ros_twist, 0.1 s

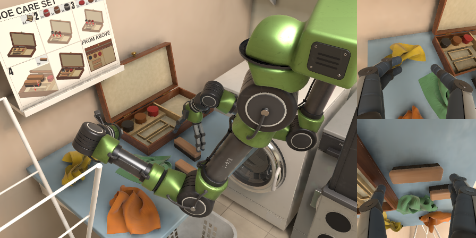R 492 -10 953, 3 22 -98, -99 13 0, 126, tips 0 -75 146, 12 74 146, -12 74 147. L 640 278 1053, 69 -28 -67, -35 -94 3, 59, tips 0 39 146, 12 -38 146, -12 -37 146. Base. Camera -179 808 1815, 53 -61 -59, -75 -66 -1

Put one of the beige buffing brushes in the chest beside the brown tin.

right_twist: {linear: {x: -0.002, y: -0.006, z: -0.024}, angular: {x: 0.00, y: 0.00, z: 0.00}}
right_gripper: {position: 0.126}
right_thumb: {thumb_x: 0.000, thumb_y: 0.000, thumb_z: 0.000}
right_index: {index_x: 0.000, index_y: 0.000, index_z: 0.000}
right_middle: {middle_x: 0.000, middle_y: 0.000, middle_z: 0.000}
left_twist: {linear: {x: 0.000, y: 0.000, z: 0.000}, angular: {x: 0.00, y: 0.00, z: 0.00}}
left_gripper: {position: 0.059}
left_thumb: {thumb_x: 0.000, thumb_y: 0.000, thumb_z: 0.000}
left_index: {index_x: 0.000, index_y: 0.000, index_z: 0.000}
left_middle: {middle_x: 0.000, middle_y: 0.000, middle_z: 0.000}
cmd_vel: {linear: {x: 0.000, y: 0.000}, angular: {z: 0.00}}
